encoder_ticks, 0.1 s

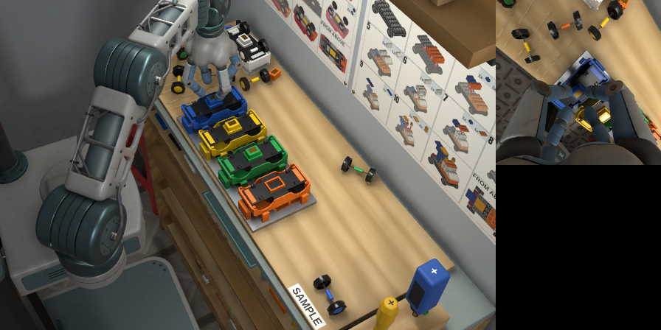R joints 94 -136 44 57 1 79 126, 416 166 136, 0 -1 -100, 8 -100 1, 39, tips 0 -29 158, 29 0 157, 0 29 158, -29 0 157. Torso joints 544. Base. Camera 51 -813 1135, 26 57 -78, 91 -42 0
3118,496,2549,2701,2062,2944,3487,39,0,-29,158,29,0,157,0,29,158,-29,0,157,544,0,0,2048

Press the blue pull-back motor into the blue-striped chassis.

3099,519,2536,2747,2030,2908,3520,39,0,-29,158,29,0,157,0,29,158,-29,0,157,544,0,0,2048
